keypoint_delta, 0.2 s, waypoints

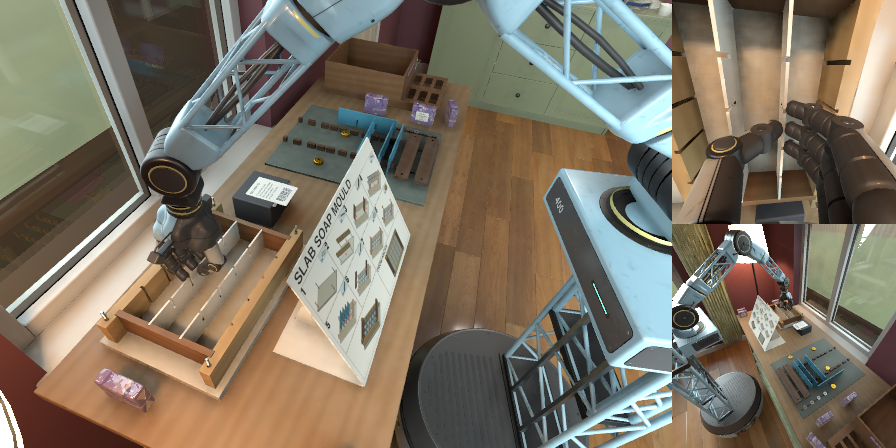R -254 640 486, -10 99 5, -92 -11 37, 1, tips 0 -14 175, 30 11 178, 0 10 178, -30 10 177. Base. Camera 726, 4 72 70, 100 -6 0

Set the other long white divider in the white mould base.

R502491500502500498493499502t500498500i500502500m500502500r500502500 B500500500
